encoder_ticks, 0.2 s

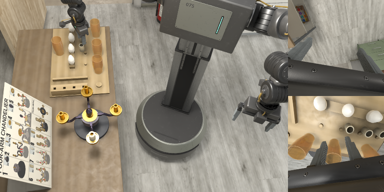R joints 88 114 -114 122 -67 -12 -47, 156 -591 155, 0 0 -100, -62 -79 -1, 43. L joints 133 34 -123 105 -75 32 155, 505 291 444, 0 0 -100, 0 100 0, 110. Torso joints 896. Base. Camera 1109 33 1369, -52 -13 -85, -34 94 6
3051,3344,751,3436,1284,1906,1517,43,3565,2437,645,3243,1197,2411,3808,110,896,0,0,2048

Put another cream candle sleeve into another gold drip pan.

3078,3373,650,3349,1368,1901,1406,43,3559,2437,646,3242,1198,2406,3809,110,899,0,0,2048
